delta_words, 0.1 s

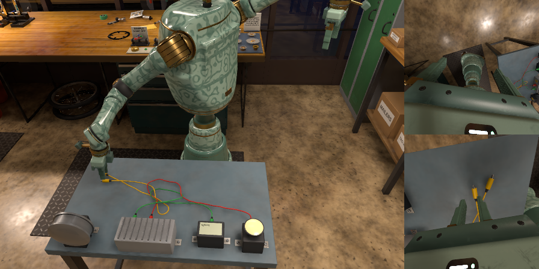R -437 875 795, -13 99 -3, -3 3 100, 25. L 474 459 1073, 0 100 0, -56 0 -83, 110. Base. Camera 937, -2 65 76, 100 4 0

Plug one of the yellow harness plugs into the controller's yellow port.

R left 7 down 3 away 3 cw 3 L down 1 B500500500
